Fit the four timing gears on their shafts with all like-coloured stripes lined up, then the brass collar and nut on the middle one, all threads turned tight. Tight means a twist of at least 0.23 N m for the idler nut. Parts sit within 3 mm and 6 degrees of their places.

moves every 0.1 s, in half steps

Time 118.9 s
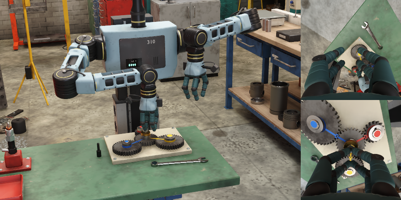C519 R492670663501600500534500594001t518492628i519509629m481505630r481495630e417617651 L537635658500600500444500417030t518523631i519477631m481477631r481523631e594576708

R485500482499650502500
R485500486499622502500
R488500493500588500500t500514493i500477487m500474483r500526483
R492500498500550500500t500508496i500484492m500483489r500518489
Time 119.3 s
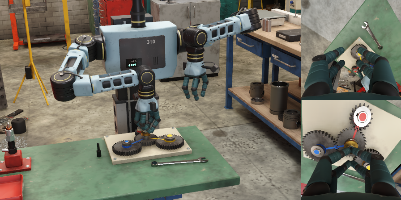C519 R490670661500600500585500553001t518492628i519509629m481505630r481495630e414620653 L537635658500600500444500417030t518523631i519477631m481477631r481523631e594576708

R496500500t500498501i500498499m500500498r500500498
Rt500490502i500509502m500513501r500488501
Rt500488503i500511503m500513502r500486502
Rt500487503i500513503m500511502
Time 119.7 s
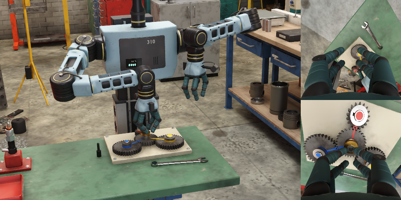C519 R490670661500600500588500548017t518483631i519516630m481515631r481485631e414620653 L537635658500600500444500417030t518523631i519477631m481477631r481523631e594576708

Rt500495501r500494501
Rt500499500i500502500
R499498502500496500500t500502500
R502498504500480500500
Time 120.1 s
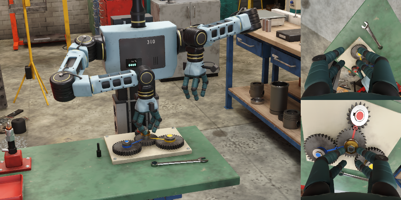C519 R490670661500600500588500548024t518480631i519520631m481518631r481481631e414620653 L537635658500600500444500417030t518523631i519477631m481477631r481523631e594576708

R504498505500458500500t500501500
R510500511498420499500i500499500
R512500516498384499500
R511500520500360500500
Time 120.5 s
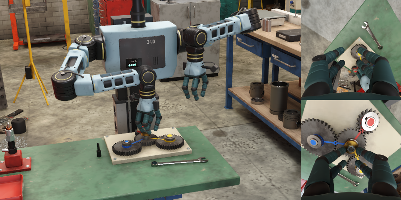C519 R491670662500600500555500583022t518481631i519519631m481519631r481481631e415619652 L537635658500600500444500417030t518523631i519477631m481477631r481523631e594576708

R508500526500348500500
R504498525501346498500e509476493
R498500527501344498500
R493500524501346498500
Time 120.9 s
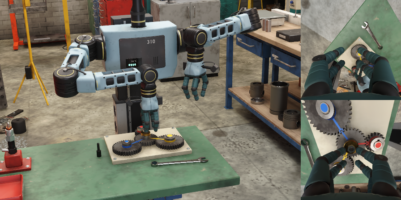C519 R492670666500600500481500598022t518481631i519519631m481519631r481481631e417616651 L537635658500600500444500417030t518523631i519477631m481477631r481523631e594575708

R486500524500346500500
R483500520500346500500
R478500517500344500500
R477500512501344498500
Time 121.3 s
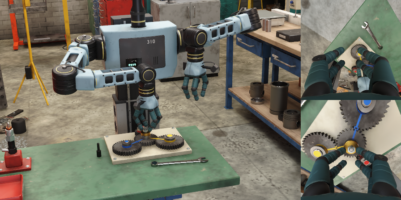C519 R490670669500600500407500537022t518481631i519519631m481519631r481481631e416613651 L537635658500600500444500417030t518523631i519477631m481477631r481523631e594575708

R474500505501344498500
R474500501501344498500
R475498495500344500500
R476500490500346500500
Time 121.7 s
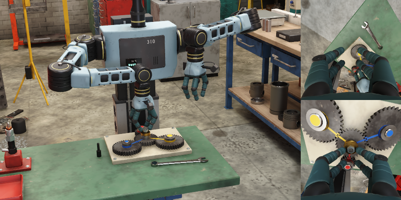C519 R486670669500600500413500451022t518481631i519519631m481519631r481481631e412610651 L537635658500600500444500417030t518523631i519477631m481477631r481523631e594575708

R480500486500346500500
R485500482501346498500e483478502
R489500480501344498500e486478501
R494500475501344498500e493478500
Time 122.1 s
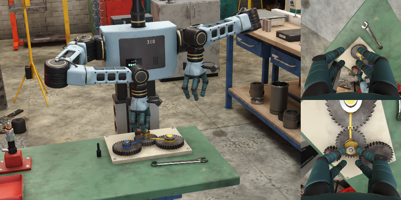C519 R483670666500600500483500402022t518481631i519519631m481519631r481481631e409607651 L537635658500600500444500417030t518523631i519477631m481477631r481523631e594576708

R500500477500344500500
R504500477498344499500
R509500480498350499500
R511500485500376500500
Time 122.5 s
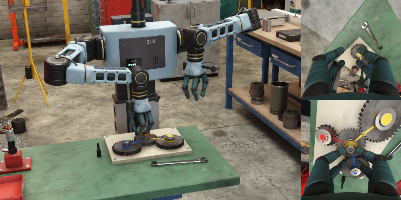C519 R484670662500600500564500423022t518481631i519519631m481519631r481481631e409604651 L537635658500600500444500417030t518523631i519477631m481477631r481523631e594575708

R510498492500408500500t500505500i500495500m500495500r500506500
R505498496500446500500
Rt500505500m500495500
R500500500500490500500t500501500i500495500m500495500r500506500
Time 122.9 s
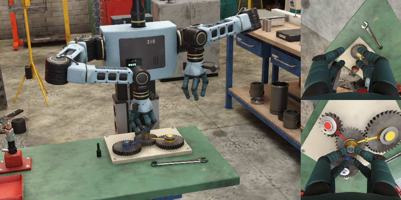C519 R485670661500600500585500447015t518485632i519516631m481514631r481487631e411604651 L537635658500600500444500417030t518523631i519477631m481477631r481523631e594575708

Ri500499500m500495500r500506500
Ri500500499m500495500r500506500
Ri500501500m500495500r500506500
Rm500495500r500505500
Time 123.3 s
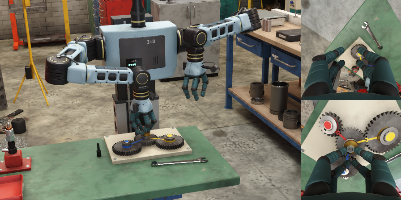C519 R485670661499600500586500448015t518484632i519516631m481509631r481493631e411604651 L537635658500600500444500417030t518523631i519477631m481477631r481523631e594575708

Rt500502499i500498499m500498499r500502499
Rt500510496i500487495m500488494r500512493
Rt500517492i500475488m500477486r500523485
Rt500521489i500470483m500471481r500528480
Rt500520490r500527481
R498502503t500513494i500478488m500475484r500524484
Rt500514494i500479488m500474483r500525483
Rt500515493i500478487m500473482r500526482
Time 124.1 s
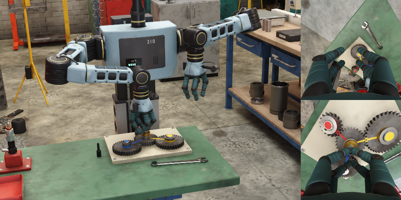C519 R485670661500600500585500448001t518491628i519508628m481506630r481496630e411603651 L537635658500600500444500417030t518523631i519477631m481477631r481523631e594575708

hold
hold
R497504505500520500500
R493504508500544500500
R488504512500584500500
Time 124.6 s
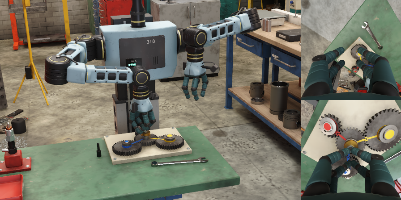C519 R485670661500600500580500440001t518491628i519508628m481506630r481496630e410604651 L537635658500600500444500417030t518523631i519477631m481477631r481523631e594575708

R487504518499618502500
R487504522499640502500
R491504527499652502500
R497504529500656500500e502512501
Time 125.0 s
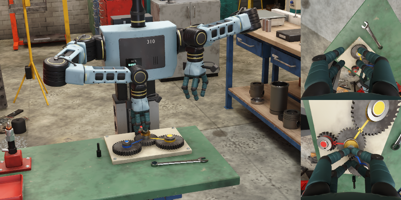C519 R483670663500600500532500405001t518491628i519508628m481506630r481496630e408606651 L537635658500600500444500417030t518523631i519477631m481477631r481523631e594575708

R503504527500656500500
R508504526502656501500
R514504524501656503500
R518504520501658503500
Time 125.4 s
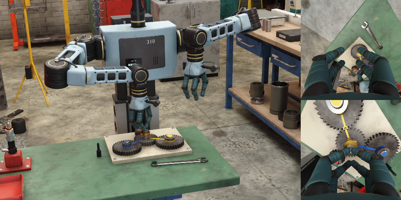C519 R484670668500600500438500422001t518491628i519508628m481506630r481496630e410608651 L537634658500600500444500417030t518523631i519477631m481477631r481523631e594576708

R521504515499658502500
R523504511500656500500
R525504505500656500500
R524504498500656500500e522518499
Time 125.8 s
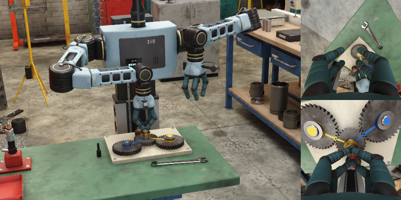C519 R488670670500600500400500499001t518492628i519508628m481506630r481496630e414611651 L537635658500600500444500417030t518523631i519477631m481477631r481523631e594576708

R525504494502658501500
R521504487500658500500
R516504484500656500500
R512504479500656500500
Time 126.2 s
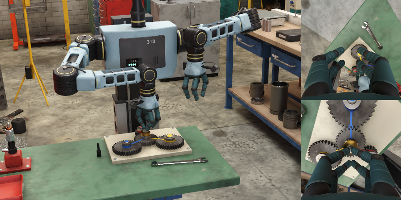C519 R492670668500600500437500577001t518492628i519508628m481506630r481496630e417614651 L537635658500600500444500417030t518523631i519477631m481477631r481523631e594575708

R509504477500656500500
R502504476500658500500
R495504476500658500500
R490504478500658500500
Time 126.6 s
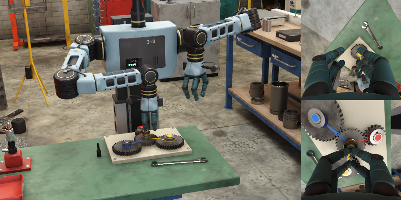C519 R493670664500600500520500598001t518492628i519508628m481506630r481496630e417618652 L537635658500600500444500417030t518523631i519477631m481477631r481523631e594575708

R486504480500652500500e484516507
R485504486500626500500
R486504492498594499500
R492504498500556500500t500509496i500484492m500482489r500518489
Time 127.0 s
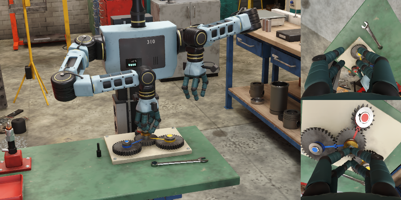C519 R491670661500600500578500562001t518492628i519508628m481506630r481496630e415620653 L537635658500600500444500417030t518523631i519477631m481477631r481523631e594576708

R496504500t500498500i500499499m500499497r500500497
R497504501500510500500t500490502i500509502m500511500r500487501
Rt500489503i500512503m500513501r500486501
Rt500488504i500514504m500511502r500488502
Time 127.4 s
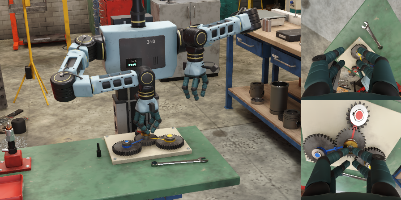C519 R490670661500600500588500548012t518485630i519513629m481513630r481488630e414620653 L537635658500600500444500417030t518523631i519477631m481477631r481523631e594576708

Rt501492502i500511503
Rt500499501i500504501
R500500504500498500500t500501499i500499499
R501500505500482500500t500502499i500497499
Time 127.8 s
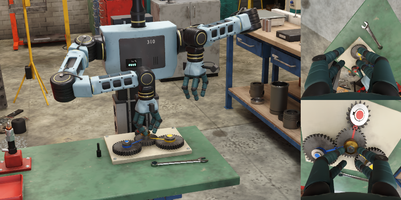C519 R490671661500600500588500548026t518479632i519521632m481519631r481482631e414621653 L537635658500600500444500417030t518523631i519477631m481477631r481523631e594576708

R505500507500458500500
R510498511498418499500
R512498516498382499500
R511498520500360500500
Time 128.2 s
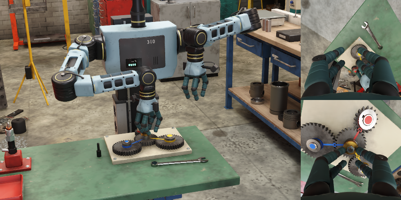C519 R491671662500600500563500577023t519481631i519519631m481519631r481481631e416619652 L537635658500600500444500417030t518523631i519477631m481477631r481523631e594575708

R508500526500350500500
R503498527501346498500
R496500527501344498500
R489498526501344498500
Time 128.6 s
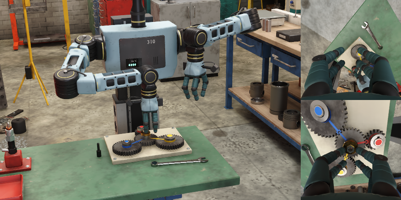C519 R493671666500600500481500598023t519481631i519519631m481519631r481481631e417617651 L537635658500600500444500417030t518523631i519477631m481477631r481523631e594575708

R484500523500346500500
R481498521500346500500e489476496
R479500516500346500500e486474496
R475498511501344498500
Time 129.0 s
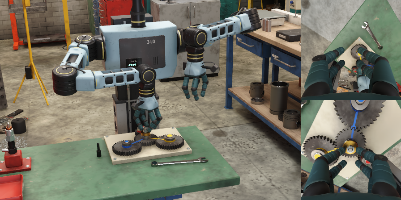C519 R490671669500600500412500548023t519481631i519519631m481519631r481481631e416613651 L537635658500600500444500417030t518523631i519477631m481477631r481523631e594576708

R474500505501344498500
R472500500501344498500
R474500494500346500500
R477498489500346500500
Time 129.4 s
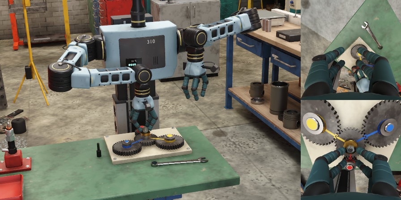C519 R486671669500600500408500462023t519481631i519519631m481519631r481481631e412610651 L537635658500600500444500417030t518523631i519477631m481477631r481523631e594575708

R481498484500346500500
R485498482500344500500
R490500478501344498500
R495500476501344498500
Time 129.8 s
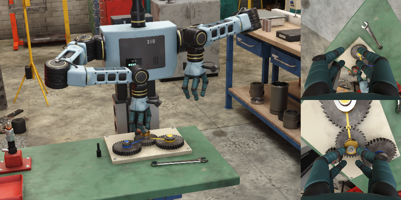C519 R483671666499600500472500404023t519481631i519519631m481519631r481481631e409607651 L537635658500600500444500417030t518523631i519477631m481477631r481523631e594575708

R501500475501344498500e498482499
R506500478500344500500e505478496
R511498481498350499500
R511498485498376499500
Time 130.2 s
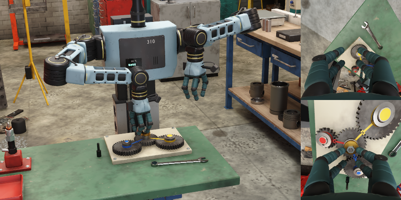C519 R484671662500600500556500417023t519481631i519519631m481519631r481481631e409604651 L537635658500600500444500417030t518523631i519477631m481477631r481523631e594576708

R510498492500408500500t500504500i500495500m500495500r500505500
R505500496500446500500
R503500499t500504500i500495500m500495500r500505500
Rt500504500i500495500m500495500r500505500
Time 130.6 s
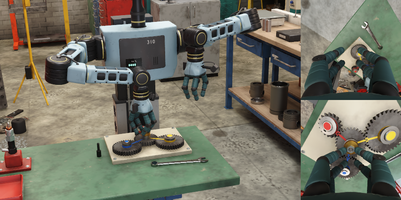C519 R485671661500600500585500447015t519484631i519516631m481515631r481486631e411603651 L537635658500600500444500417030t518523631i519477631m481477631r481523631e594576708

Rt500504500i500501500m500495500r500505500
Rt500499500i500501500m500495500r500505500
Rm500495500r500505500
Rm500495500r500505500
